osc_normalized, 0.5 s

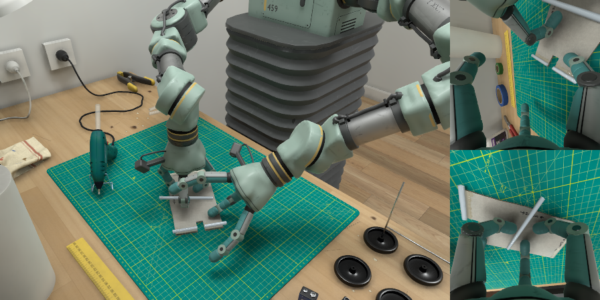R 533 114 14, 0 -1 -100, -67 -74 0, 30, tips 0 -23 132, 20 11 133, -20 12 133. L 582 229 64, 70 -42 -57, -71 -40 -58, 138, tips 0 76 147, 67 -39 146, -67 -39 147. Camera 865 587 539, -56 -59 -58, -73 68 1

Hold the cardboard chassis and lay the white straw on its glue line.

[0.002, -0.002, -0.011, 0.010, -0.003, -0.002, 0.71, 0.000, 0.030, 0.001, -0.027, -0.014, 0.002, 0.029, -0.019, 0.001, 0.002, -0.001, 0.000, 0.000, 0.000, 0.000, -0.99, 0.000, 0.009, -0.002, 0.000, 0.000, 0.000, 0.000, 0.000, 0.000]
